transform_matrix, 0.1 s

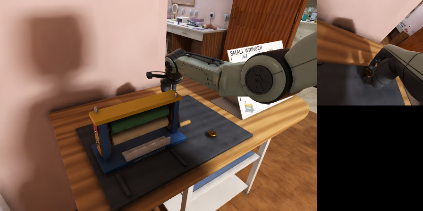R 853 -77 32, 0 0 -100, 87 -50 0, 17, tips 20 30 149, 21 80 150, 8 52 89, -13 48 80. Base. Camera 219 388 474, 71 -48 -51, -55 -84 2
matrix: 0.501 0.865 0.000 0.853 0.865 -0.501 0.005 -0.077 0.004 -0.002 -1.000 0.032; gripper: 0.017; thumb: 0.020 0.030 0.149; index: 0.021 0.080 0.150; middle: 0.008 0.052 0.089; ring: -0.013 0.048 0.080
base: 0.000 0.000 0.000

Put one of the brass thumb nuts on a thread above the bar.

matrix: 0.502 0.865 -0.001 0.852 0.865 -0.502 0.003 -0.077 0.002 -0.002 -1.000 0.031; gripper: 0.010; thumb: 0.019 0.035 0.149; index: 0.021 0.074 0.150
